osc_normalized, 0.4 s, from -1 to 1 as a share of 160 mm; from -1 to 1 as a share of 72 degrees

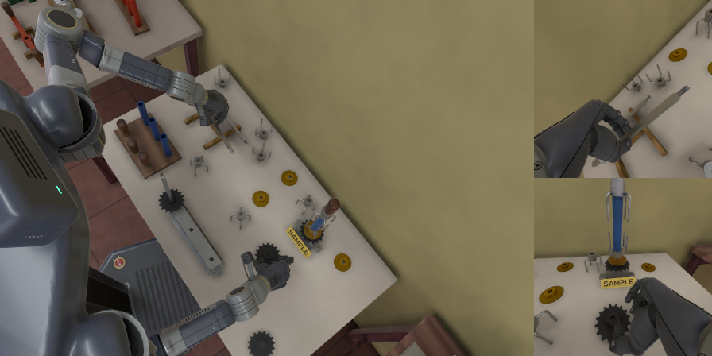R 452 -79 789, 8 54 -84, 99 -16 0, 24, tips 17 20 107, 16 74 108, 6 43 74, -10 41 66, -21 39 60. L 415 391 854, -13 1 -99, -98 -15 13, 5, tips 15 -36 124, 24 -56 125, 6 -56 125, -10 -42 56, -22 -42 51. Base. Camera 255 -244 1946, 22 33 -92, 94 -33 10

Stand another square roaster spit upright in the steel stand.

[0.000, 0.000, 0.000, 0.000, 0.000, 0.000, 0.49, 0.000, 0.000, 0.000, 0.000, 0.000, 0.000, 0.000, 0.000, 0.000, 0.000, 0.000, 0.000, 0.000, 0.000, 0.000, -0.041, -0.299, 0.200, -0.157, 0.083, -0.122, 1.00, 0.000, 0.000, 0.000, 0.000, 0.000, 0.000, 0.000, 0.000, 0.000, 0.000, 0.000, 0.000, 0.000, 0.000, 0.000, 0.000, 0.000, 0.000]
